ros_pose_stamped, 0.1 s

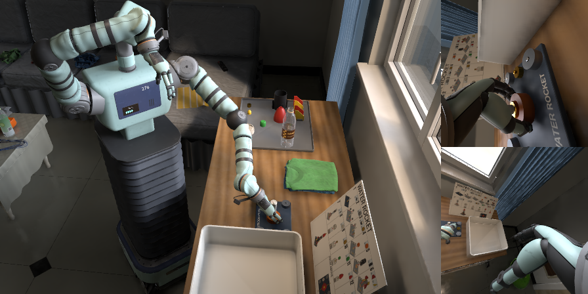R 405 -10 643, 0 0 -100, 100 0 0, 81, tips 13 -10 103, 18 89 104, 3 90 105. L 605 309 29, -1 49 -87, -100 -4 -1, 54, tips 13 -5 104, 18 -72 105, 3 -72 105. Base. Camera 1364 -400 1242, -66 40 -63, 54 84 -2
right_pose: {position: {x: 0.4048, y: -0.0103, z: 0.6431}, orientation: {x: -0.707, y: -0.707, z: 0.001, w: 0.000}}
right_gripper: {position: 0.0806}
right_thumb: {thumb_x: 0.0126, thumb_y: -0.0104, thumb_z: 0.1033}
right_index: {index_x: 0.0178, index_y: 0.0890, index_z: 0.1043}
right_middle: {middle_x: 0.0034, middle_y: 0.0896, middle_z: 0.1053}
left_pose: {position: {x: 0.6047, y: 0.3090, z: 0.0294}, orientation: {x: -0.698, y: 0.670, z: 0.181, w: 0.178}}
left_gripper: {position: 0.0538}
left_thumb: {thumb_x: 0.0126, thumb_y: -0.0053, thumb_z: 0.1044}
left_index: {index_x: 0.0177, index_y: -0.0717, index_z: 0.1054}
left_middle: {middle_x: 0.0031, middle_y: -0.0718, middle_z: 0.1052}
base: {forward: 0.0000, left: 0.0000, turn_left: 0.000}

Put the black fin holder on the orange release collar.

right_pose: {position: {x: 0.4048, y: -0.0105, z: 0.6431}, orientation: {x: -0.707, y: -0.707, z: 0.002, w: 0.001}}
left_pose: {position: {x: 0.6038, y: 0.3096, z: 0.0470}, orientation: {x: -0.703, y: 0.664, z: 0.183, w: 0.176}}
left_gripper: {position: 0.0749}
left_thumb: {thumb_x: 0.0126, thumb_y: 0.0068, thumb_z: 0.1039}
left_index: {index_x: 0.0177, index_y: -0.0844, index_z: 0.1049}
left_middle: {middle_x: 0.0031, middle_y: -0.0849, middle_z: 0.1053}
